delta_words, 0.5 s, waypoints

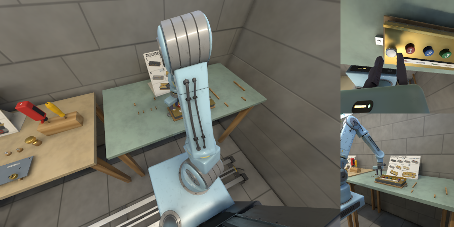R 35 533 483, 0 100 1, 72 -1 69, 31. Base. Camera 616, 0 79 61, 100 0 0

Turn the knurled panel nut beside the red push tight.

R right 9 up 67 near 20 tipaway 0 B500500500
